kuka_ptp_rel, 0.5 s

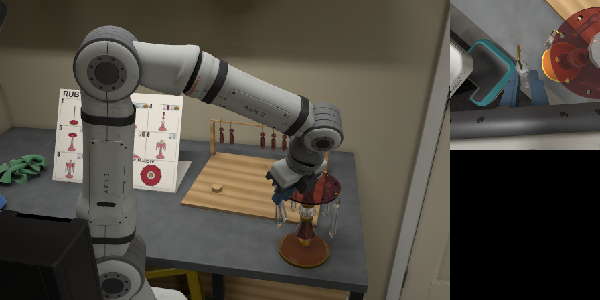R joints 71 1 116 24 76 54, 271 -303 1056, 30 30 -90, 71 -70 1, 13. Torso joints 426. Camera -516 -348 1607, 85 18 -49, 20 -98 -2

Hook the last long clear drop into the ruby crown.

PTP_REL {A1 10.05, A2 1.96, A3 11.99, A4 22.77, A5 -15.36, A6 3.04}
GRIP(0.0)
